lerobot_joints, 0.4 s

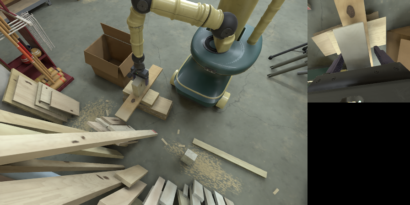R joints 59 68 1 110 -29 1 -32, 282 -359 235, 1 -1 -100, 4 -100 1, 88. Torso joints 248. Camera 812 80 1112, -43 -26 -87, -53 85 0
{"j1.pos": 59.0, "j2.pos": 68.0, "j3.pos": 0.8, "j4.pos": 110.4, "j5.pos": -29.3, "j6.pos": 1.3, "j7.pos": -32.0, "grip.pos": 80, "t1.pos": 247.9}

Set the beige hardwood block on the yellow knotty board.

{"j1.pos": 59.1, "j2.pos": 67.3, "j3.pos": 0.9, "j4.pos": 111.0, "j5.pos": -29.3, "j6.pos": 1.5, "j7.pos": -32.0, "grip.pos": 100, "t1.pos": 247.9}
